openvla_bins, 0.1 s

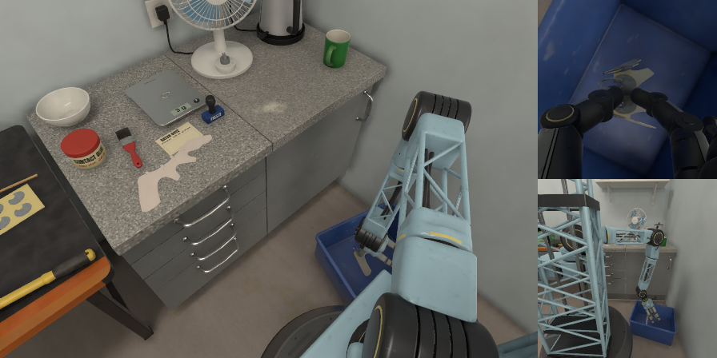R 411 256 1329, 28 25 93, 78 50 -38, 6, tips 0 -16 176, 30 109 168, 0 13 178, -30 109 168. Camera 1406, 0 -60 -80

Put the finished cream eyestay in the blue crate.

128 130 130 128 128 128 0 128 128 128 128 128 128 128 128 128 128 128 128
